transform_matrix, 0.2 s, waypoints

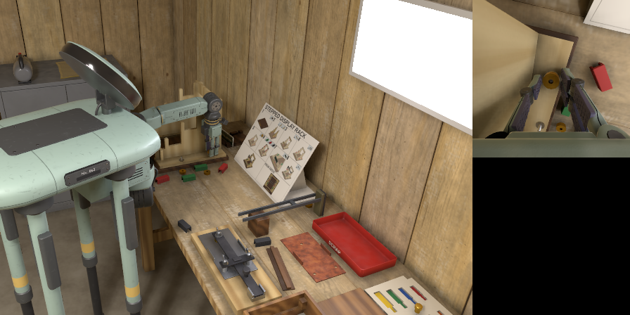R 796 265 60, 8 11 -99, -12 -99 -12, 35. Base. Camera -455 -1123 1051, 63 61 -48, 71 -70 4
matrix: 0.990 -0.115 0.076 0.796 -0.124 -0.986 0.114 0.265 0.062 -0.122 -0.991 0.060; gripper: 0.035
base: 0.000 0.000 0.000

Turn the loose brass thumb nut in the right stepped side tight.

matrix: 0.981 -0.181 0.073 0.796 -0.188 -0.975 0.116 0.265 0.050 -0.128 -0.991 0.060; gripper: 0.024
